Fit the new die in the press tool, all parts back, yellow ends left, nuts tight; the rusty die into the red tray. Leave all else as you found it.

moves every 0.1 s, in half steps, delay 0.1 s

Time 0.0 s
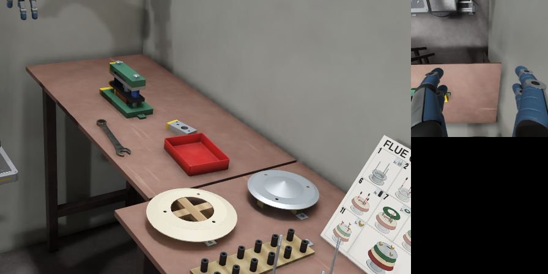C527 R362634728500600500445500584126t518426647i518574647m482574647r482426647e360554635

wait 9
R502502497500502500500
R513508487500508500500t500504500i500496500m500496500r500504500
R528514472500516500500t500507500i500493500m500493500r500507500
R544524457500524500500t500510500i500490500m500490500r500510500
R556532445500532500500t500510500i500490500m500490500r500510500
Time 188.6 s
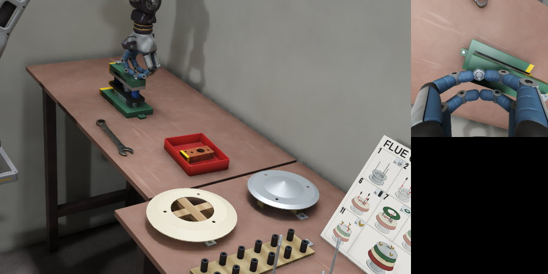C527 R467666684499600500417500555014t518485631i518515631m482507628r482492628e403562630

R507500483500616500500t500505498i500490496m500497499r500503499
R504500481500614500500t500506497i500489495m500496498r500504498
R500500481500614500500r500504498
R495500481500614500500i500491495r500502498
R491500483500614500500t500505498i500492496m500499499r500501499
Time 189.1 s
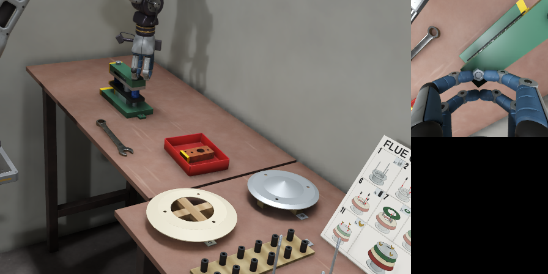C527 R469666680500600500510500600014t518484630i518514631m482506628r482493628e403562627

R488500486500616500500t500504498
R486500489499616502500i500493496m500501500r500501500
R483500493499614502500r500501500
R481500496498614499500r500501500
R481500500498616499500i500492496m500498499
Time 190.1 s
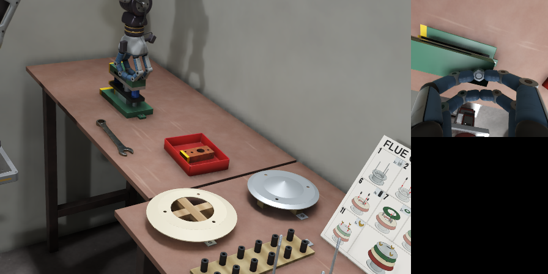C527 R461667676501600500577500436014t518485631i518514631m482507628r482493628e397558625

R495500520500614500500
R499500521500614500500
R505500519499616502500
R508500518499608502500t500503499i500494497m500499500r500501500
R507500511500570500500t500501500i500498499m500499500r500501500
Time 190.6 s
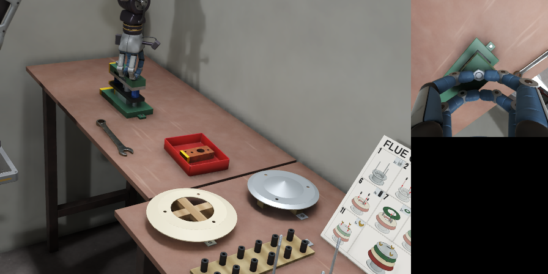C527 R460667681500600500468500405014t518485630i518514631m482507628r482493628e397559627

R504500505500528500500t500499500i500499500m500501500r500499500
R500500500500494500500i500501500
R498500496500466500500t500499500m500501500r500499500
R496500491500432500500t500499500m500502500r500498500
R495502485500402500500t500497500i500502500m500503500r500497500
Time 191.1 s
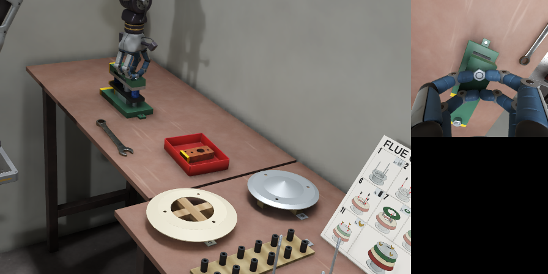C527 R460667682500600500449500414017t518484630i518517632m482508628r482492628e398559628

R497500482500388500500t500494500i500506499m500510501r500490501
R501498482502386501500t500494500i500508499m500512502r500489502
R506500482502386501500i500506499r500490502
R509502485500388500500t500499500i500501500m500506502
R513500487501388498500t500501500i500498500m500503501
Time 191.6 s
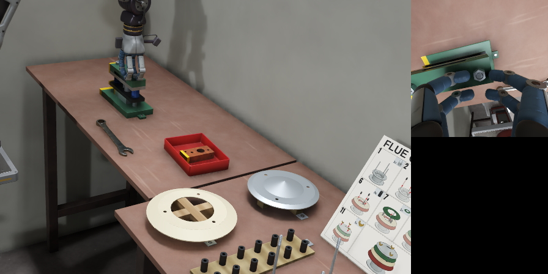C527 R460667678500600500546500411031t518477631i518524631m482519629r482481630e397558625

R514500488500386500500
R517500491500386500500
R518502497500386500500
R518500501500386500500
R518500506500386500500
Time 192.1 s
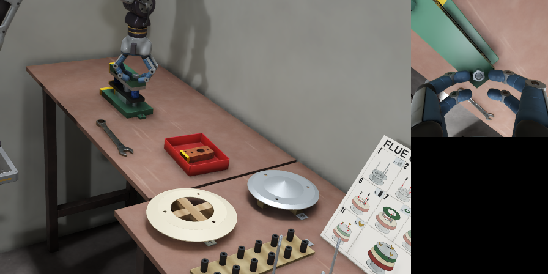C527 R464667675500600500600500497028t518478631i518522631m482521630r482479630e399559625

R517498507502388501500
R515500509502388501500
R512500514500386500500
R509502517500386500500
R503500518500386500500
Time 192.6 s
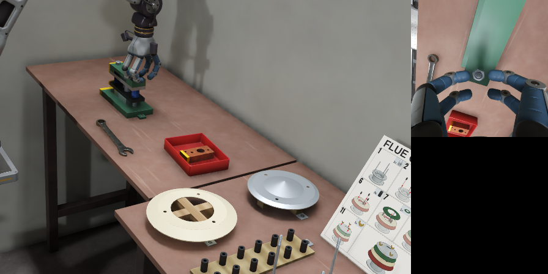C527 R468667678499600500550500586028t518478631i518522631m482522630r482479630e402561627

R501500517500388500500
R497500517501388498500
R494500518502386501500t500502500i500498500m500498500r500501500
R488500516500386500500t500506500i500495500m500495500r500504500
R487502513500388500500i500495500
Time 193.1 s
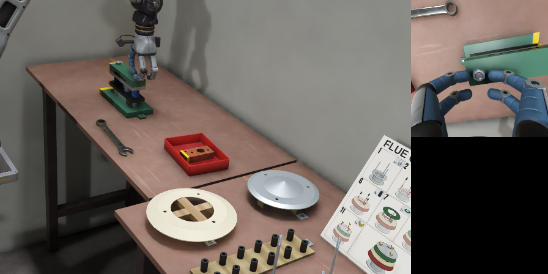C527 R468667682499600500448500585027t518478631i518522631m482521630r482479630e403562629

R483498509500388500500i500495500m500495500r500504500
R484500504502394501500t500498500i500495500m500495500r500504501
R490498501502434501500i500500499m500495500r500504501
R497500501500476500500i500501500r500505500
Rt500505497i500492496m500494496r500506496
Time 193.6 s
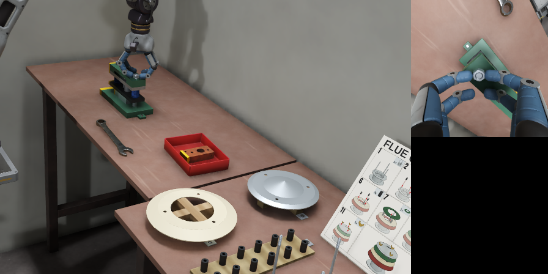C527 R465667684500600500401500513018t518482631i518516631m482515631r482484631e401562630

Rt500512495i500483492m500487492r500513492
Rt500515492i500478487m500483488r500517488
Rt500512494i500480488m500487492r500513492
R505500499500528500500t500513493i500478487m500488494r500512494
R513500498500574500500
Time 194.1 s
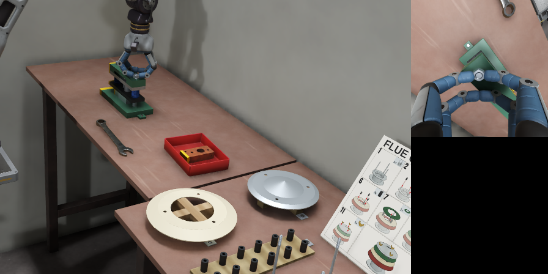C527 R465667685500600499400500509013t518485629i518514630m482505625r482494626e401562630

R516500496500604500500t501512493i500479487m500489494r500511494
R517500491500614500500t501511494i500481489m500491495r500509494
R513500487500616500500t501509495i500484491m500494496r500507496
R510500483500616500500t500508496i500486493m500496498r500504498
R506500482498614499500t500506497i500488494m500498499r500503499
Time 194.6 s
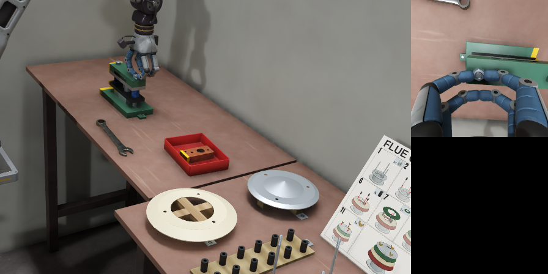C527 R468667683500600500446500584013t519485630i518514630m482505627r482494627e403562629

R501500482497614501500i500490495m500499499r500501499
R497500482499616502500t500505498i500491496m500500501r500500499
R494500483500616500500t500504498i500492496r500499500
R489500484500616500500
R487500487500616500500
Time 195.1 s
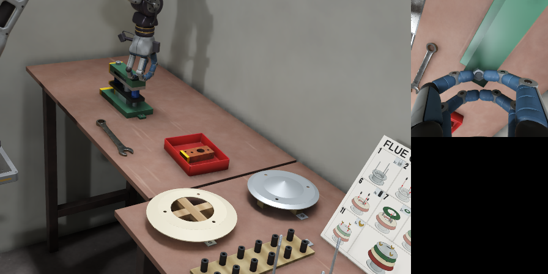C527 R468667678500600500549500587013t519485630i518514631m482506628r482492628e402561627

R483500490498616499500r500501500
R481500493498616499500
R480500498500616500500
R480500502500616500500
R482500508500614500500
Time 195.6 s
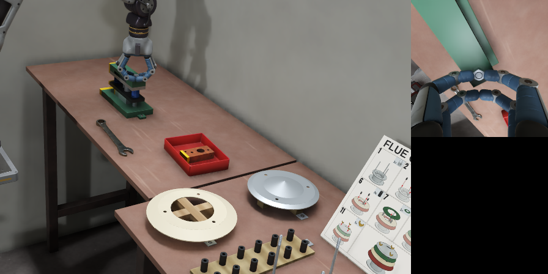C527 R464667675500600500600500496014t519485630i518514631m482506628r482492628e399559624

R482500510500614500500
R485500514500616500500
R487500518500616500500
R492500521500616500500
R497500521499616502500
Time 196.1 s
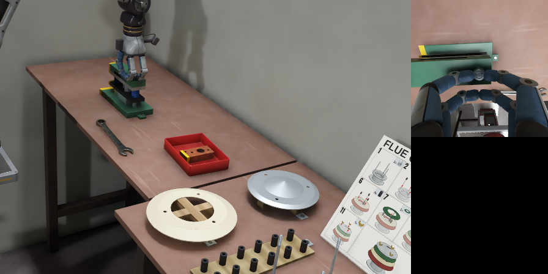C527 R460667678501600500543500410014t519485630i518514631m482506628r482492628e396558625

R502500520499616502500
R507500520500614500500
R508500514498590499500t500502499i500496498m500500499
R505500508500550500500t500499500i500499500m500499500r500501500
R501500503500510500500i500501500m500501500r500499500
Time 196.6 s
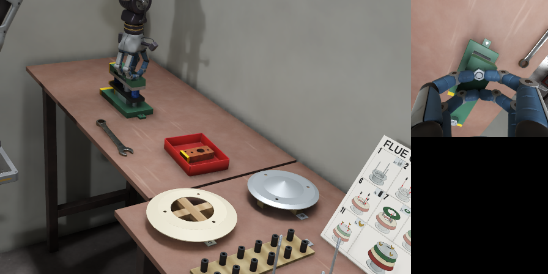C527 R460667682500600500451500413014t519485630i518515631m482506628r482492628e398560628

R499500497500480500500t500499500
R497500493500448500500t500499500i500501500m500502500r500498500
R494500487500414500500t500498500m500502500r500498500
R496500484500394500500t500495500i500504499m500506500r500494500
R499500483500388500500t500492501i500508499m500513501r500489501
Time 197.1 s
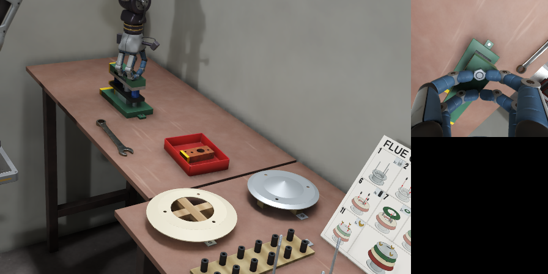C527 R460667681500600500473500404018t519483630i518517632m482508628r482490628e397559627

R503500483502386501500t500495500i500508499m500512502r500490502
R507500483502386501500t500499500i500504500m500509502r500493502
R511500486500386500500i500499500r500496501
R513500487501386498500
R517500491500386500500
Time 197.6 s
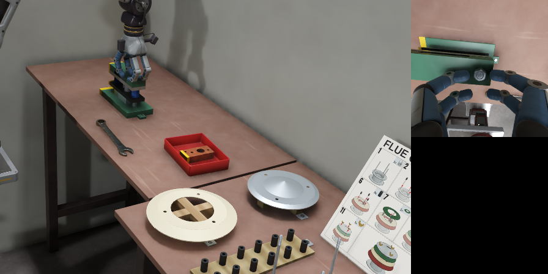C527 R461667677500600500572500430031t519477630i518524631m482521630r482479630e397558625

R517500494500386500500
R517500499500386500500
R518500501500386500500
R519502507500386500500
R515500509502386501500
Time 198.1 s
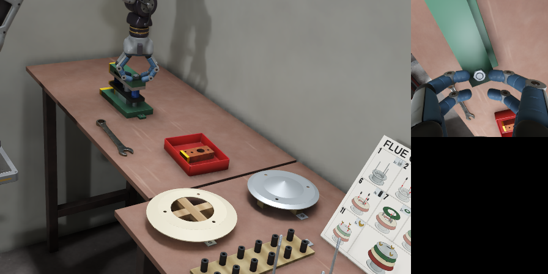C527 R465667675500600500598500520029t519478630i518522631m482521630r482478630e400559625

R513500513502386501500m500501500
R511500516500386500500
R506500517500388500500
R501500517500388500500
R499500518500386500500
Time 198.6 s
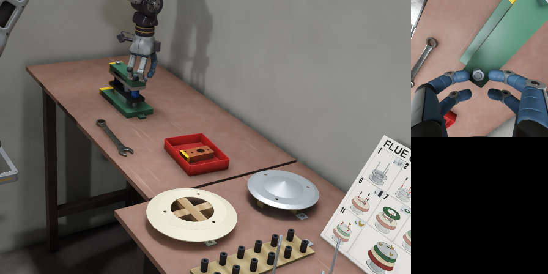C527 R469667679499600500519500598029t519478630i518522631m482522630r482478630e403562628

R496500519501386498500
R493500517503386499500t500504500i500496500m500497500r500503500
R487500513502386501500t500505500i500495500m500495500r500504500
R485500510500386500500i500495500r500504500
R483500506500386500500t500503500i500495500m500495500r500504500
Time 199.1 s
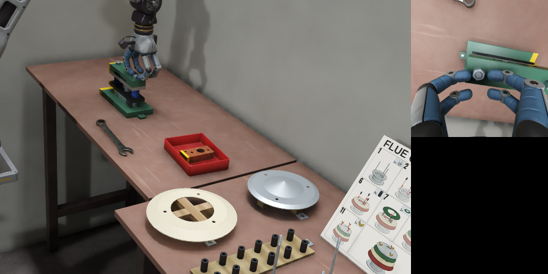C527 R467667684500600500423500563023t519481630i518520631m482520630r482480630e403562630

R486500503500412500500t500498500i500495500m500495500r500504500
R493500500500458500500i500495500m500495500r500504500
Ri500499500m500495500r500504500
R500500500i500501499m500496500r500504500
Rt500501500i500499499m500499500r500502500
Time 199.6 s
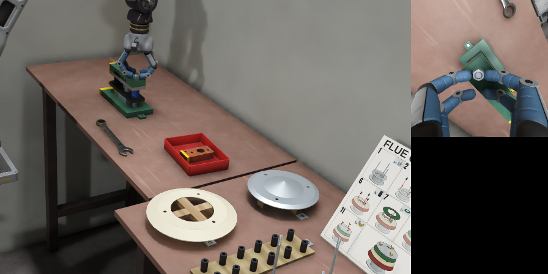C527 R464667685500600500400500507019t519480631i518515631m482513630r482486630e401562630

Rt500507498i500491496m500494497r500506497
Rt500512495i500483491m500487492r500512492
Rt500513493i500479487m500483488r500517489
Rm500487491r500512492
Rt500513493i500478487m500487492r500513493
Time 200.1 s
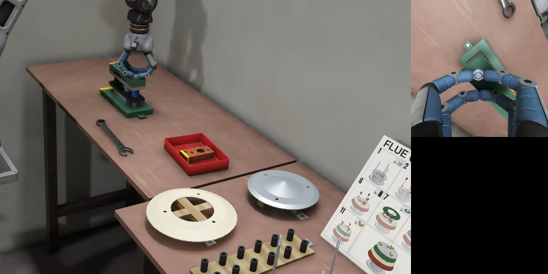C527 R464667685500600500400500507013t519484630i518513630m482505627r482493626e401562630

hold
hold
R508502498500548500500t499513492
R516502496500598500500
R518502492500616500500
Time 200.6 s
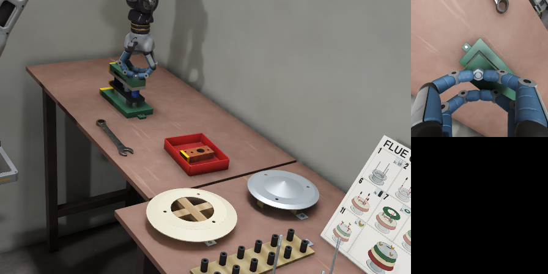C527 R465667684500600500405500531013t519484630i518513631m482505627r482494627e401562630

R516502489500618500500
R513502487498616499500
R508502482498616499500
R504502481500618500500
R500502481500618500500
